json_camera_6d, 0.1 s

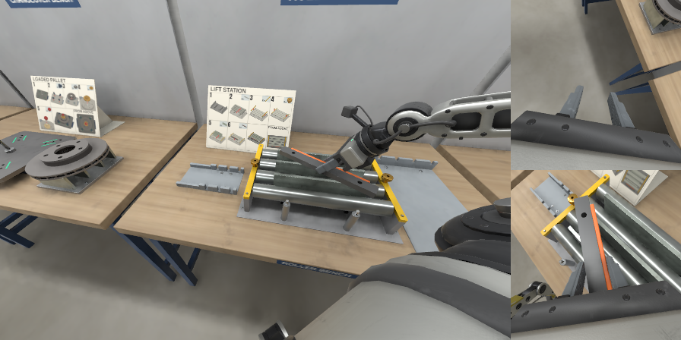R 201 -14 492, -42 37 83, 66 -50 56, 38. L -541 228 161, -42 39 82, 64 -51 57, 46. Base. Head -28 42. Camera 508, 0 -74 -67
{"right": {"position": [0.201, -0.014, 0.492], "rotation": [-0.623, -0.781, 0.035, 0.662, -0.503, 0.555], "gripper": 0.038}, "left": {"position": [-0.541, 0.228, 0.161], "rotation": [-0.645, -0.763, 0.035, 0.640, -0.514, 0.572], "gripper": 0.046}, "base": [0.000, 0.000, 0.000], "head": [-0.487, 0.732]}

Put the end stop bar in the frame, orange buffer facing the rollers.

{"right": {"position": [0.195, 0.005, 0.468], "rotation": [-0.673, -0.739, -0.018, 0.583, -0.545, 0.603], "gripper": 0.028}, "left": {"position": [-0.542, 0.228, 0.160], "rotation": [-0.645, -0.763, 0.034, 0.640, -0.515, 0.571], "gripper": 0.046}, "base": [0.000, 0.000, 0.000], "head": [-0.487, 0.732]}
